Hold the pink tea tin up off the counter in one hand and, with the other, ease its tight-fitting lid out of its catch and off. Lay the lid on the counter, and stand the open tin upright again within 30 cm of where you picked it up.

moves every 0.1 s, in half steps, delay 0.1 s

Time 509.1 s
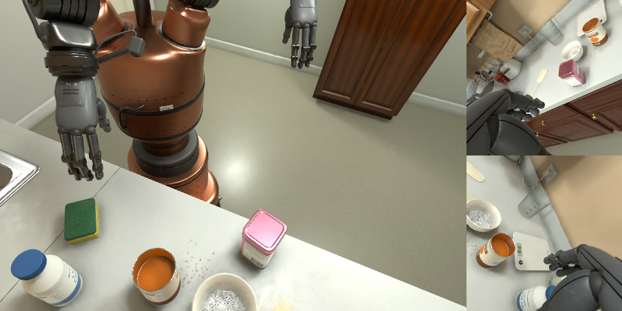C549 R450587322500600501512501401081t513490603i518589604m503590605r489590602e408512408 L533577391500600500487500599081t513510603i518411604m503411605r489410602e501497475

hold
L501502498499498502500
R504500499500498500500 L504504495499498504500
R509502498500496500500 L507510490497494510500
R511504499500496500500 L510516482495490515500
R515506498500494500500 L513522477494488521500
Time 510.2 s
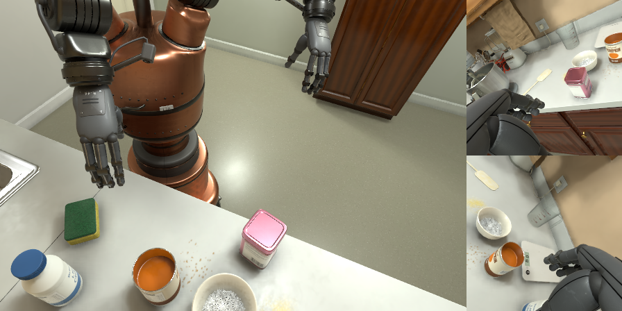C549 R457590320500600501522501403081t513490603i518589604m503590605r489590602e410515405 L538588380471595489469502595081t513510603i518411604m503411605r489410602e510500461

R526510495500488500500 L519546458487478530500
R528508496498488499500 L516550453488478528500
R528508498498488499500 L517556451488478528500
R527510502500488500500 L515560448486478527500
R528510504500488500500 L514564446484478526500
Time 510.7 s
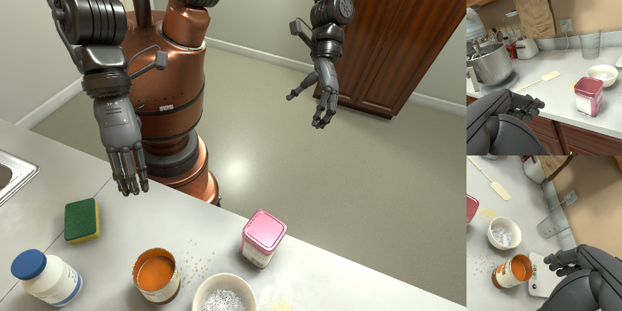C549 R464593319500600500533500406081t513490603i518589604m503590605r489590602e412520401 L543601367451582472451501587081t513510603i518411604m503411605r489410602e521510446

R527508506500488500500 L510568445482478524500
R527508508500488500500 L506574443479478521500
R526508510500490500500 L501578440478478518500
R526508510500490500500 L493576438478480518500
R526508510500488500500 L483570437477480520500
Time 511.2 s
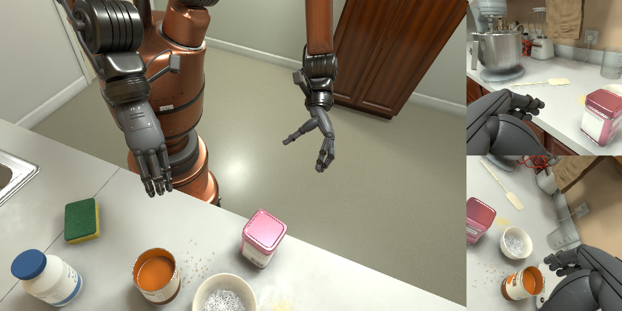C549 R472595321500600500543500410081t513490603i518589604m503590605r489590602e414523399 L544621350443564448435503576081t513510603i518411604m503410605r489410602e533529431

R524508509500488500500 L473562436477480520500
R522508511500490500500 L465552435479480521500
R518506510500492500500 L461540441484482520500
R515504506500492500500 L464530452489486517500
R511504505 L471520464492490514500
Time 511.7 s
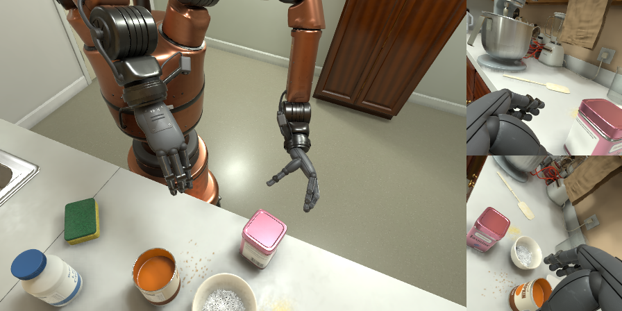C549 R478597324500600500551500414081t513490603i518589604m503590605r489590602e415525398 L536635332443542429423503563081t513510603i518411604m503410605r489410602e535551418

R507502504500496500500 L480512475495494509500
L489504488496496505500
L497500497
hold
hold
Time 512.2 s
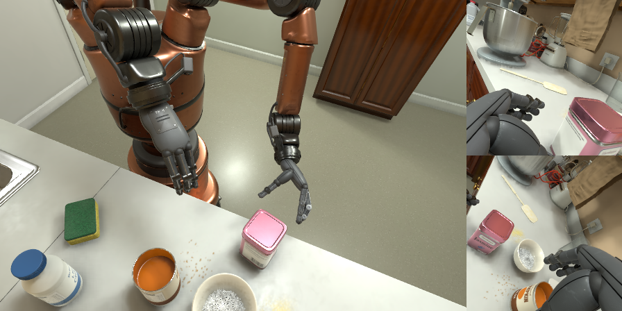C549 R479598324500600500554500416081t513490603i518589604m503590605r489590602e415526398 L532637327444535425420500560081t513510603i518411604m503410605r489410602e534557414

L494504492
L487510480
R500500500 L479516465500502500500
L472520454
L466522452
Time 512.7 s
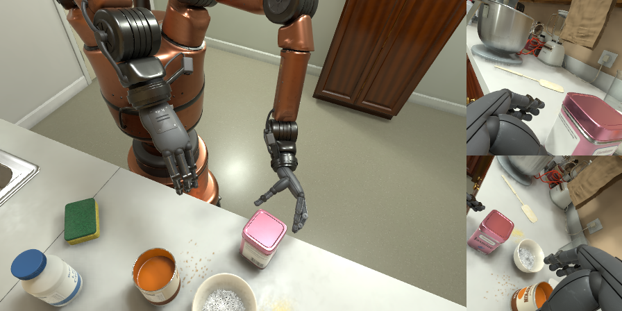C549 R479598324500600500554500416081t513490603i518589604m503590605r489590602e415526398 L529640322443535425420500560081t513510603i518411604m503410605r489410602e532560411

L468518459
L476514470
L483508480
L492502491
L499500498
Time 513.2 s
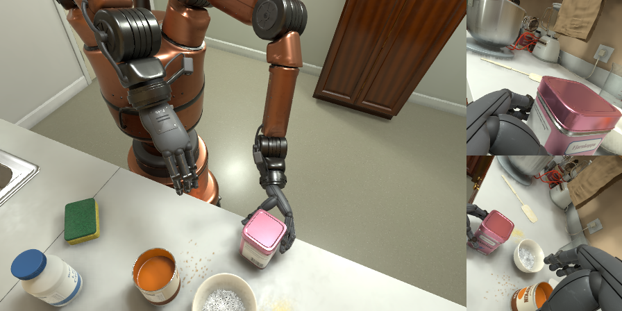C549 R480598324500600500554500416081t513490603i518589604m503590605r489590602e416526397 L523644313443535425420500560081t513510603i518411604m503410605r489410602e526567405

L500500500
hold
Lt500496501i500505501m500505500r500505500
hold
Lt500496501i500506501m500505500r500505500
Lt500494500i500505500m500505500r500505500
